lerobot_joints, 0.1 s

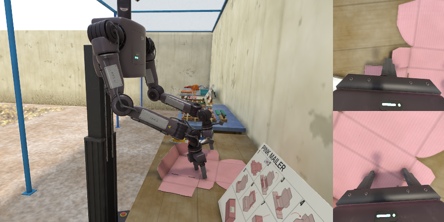R joints 11 0 -29 58 -11 -52 5, 481 -25 17, 22 15 -96, 56 -83 0, 81. L joints 7 13 -9 70 -20 -58 27, 514 247 53, 26 1 -97, -2 -100 -1, 0. Torso joints 938. Base. Camera 587 -1016 520, -28 94 -19, 96 29 2
{"right_j1.pos": 11.4, "right_j2.pos": -0.4, "right_j3.pos": -28.7, "right_j4.pos": 58.4, "right_j5.pos": -10.6, "right_j6.pos": -52.5, "right_j7.pos": 4.6, "right_grip.pos": 74, "left_j1.pos": 6.6, "left_j2.pos": 12.7, "left_j3.pos": -9.0, "left_j4.pos": 70.2, "left_j5.pos": -20.1, "left_j6.pos": -58.1, "left_j7.pos": 26.8, "left_grip.pos": 0, "t1.pos": 938.1, "forward.pos": 0.0, "left.pos": 0.0, "turn_left.pos": 0.0}

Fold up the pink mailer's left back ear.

{"right_j1.pos": 11.9, "right_j2.pos": -0.6, "right_j3.pos": -29.0, "right_j4.pos": 56.3, "right_j5.pos": -10.3, "right_j6.pos": -51.5, "right_j7.pos": 4.4, "right_grip.pos": 74, "left_j1.pos": 5.9, "left_j2.pos": 11.7, "left_j3.pos": -9.1, "left_j4.pos": 73.4, "left_j5.pos": -20.6, "left_j6.pos": -60.6, "left_j7.pos": 27.7, "left_grip.pos": 0, "t1.pos": 937.4, "forward.pos": 0.0, "left.pos": -0.1, "turn_left.pos": 0.0}
